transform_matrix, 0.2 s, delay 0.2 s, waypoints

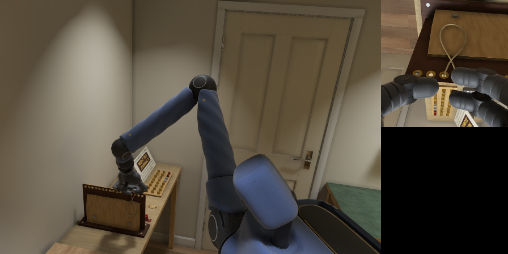R 356 -802 253, -18 -40 -90, 91 -42 0, 12, tips 0 -18 158, 15 17 160, -15 16 160. Base. Camera 442 475 1073, -26 -91 -33, -97 25 7
matrix: 0.375 0.909 -0.182 0.356 0.814 -0.417 -0.405 -0.802 -0.444 0.003 -0.896 0.253; gripper: 0.012; thumb: 0.000 -0.018 0.158; index: 0.015 0.017 0.160; middle: -0.015 0.016 0.160
base: 0.000 0.000 0.000

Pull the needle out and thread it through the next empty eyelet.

matrix: 0.401 0.909 -0.119 0.354 0.869 -0.418 -0.266 -0.807 -0.291 0.004 -0.957 0.255
